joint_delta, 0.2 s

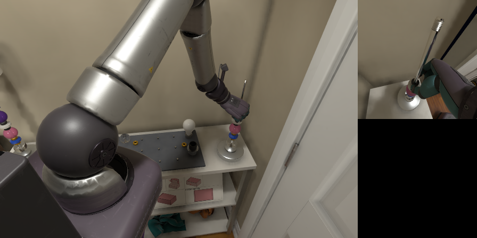R joints 17 58 3 92 91 -37 -8, 598 -247 227, 41 -7 -91, -18 -98 0, 9, tips 16 30 124, 15 63 125, 7 45 63, -10 43 57, -21 42 51. Torso joints 854. Base. Camera -117 -219 765, 74 23 -64, 30 -95 0

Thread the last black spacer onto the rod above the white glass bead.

R497511498495493501511491t500507498i501493498m500500500r500500500l500500500 B500500500
